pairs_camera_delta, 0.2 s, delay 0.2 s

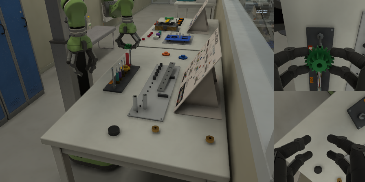R -222 -87 930, 2 87 49, 80 -31 51, 30, tips 18 -23 146, 18 23 147, -18 23 147, -18 -23 146. L -47 -245 1276, 3 86 50, 95 13 -27, 35, tips 18 25 130, 18 -25 129, -18 -25 129, -18 25 129. Base. Camera 544, -3 -87 -49

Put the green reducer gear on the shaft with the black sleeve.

R: position x=+0 y=+0 z=+0 rotation rx=+0.0 ry=+0.0 rz=+0.0 grip=+1 thumb thumb_x=+0 thumb_y=+0 thumb_z=+0 index index_x=+0 index_y=+0 index_z=+0 middle middle_x=+0 middle_y=+0 middle_z=+0 ring ring_x=+0 ring_y=+0 ring_z=+0 | L: position x=-16 y=+32 z=-48 rotation rx=-0.7 ry=-0.1 rz=+0.1 grip=-15 thumb thumb_x=+0 thumb_y=-4 thumb_z=-2 index index_x=+0 index_y=+9 index_z=-3 middle middle_x=+0 middle_y=+9 middle_z=-3 ring ring_x=+0 ring_y=-9 ring_z=-3 | base forward=+0 left=+0 turn_left=+0.0
